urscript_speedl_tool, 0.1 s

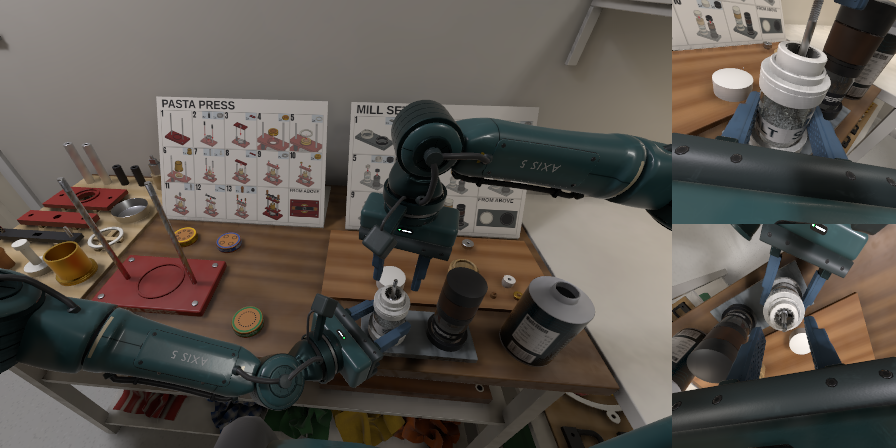R 89 334 284, 0 100 0, -94 0 35, 44. L 90 438 284, 80 18 57, 58 0 -82, 51. Base. Camera 493, 0 64 77, 100 0 0

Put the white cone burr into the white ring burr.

speedl(in_tool([-0.083, -0.103, -0.081, 0.00, 0.00, -0.17]), a=5) # right
rq_move(153) # right
speedl(in_tool([0.000, 0.000, 0.000, 0.00, 0.00, 0.00]), a=5) # left
rq_move(159) # left
set_base([0.000, 0.000, 0.00])
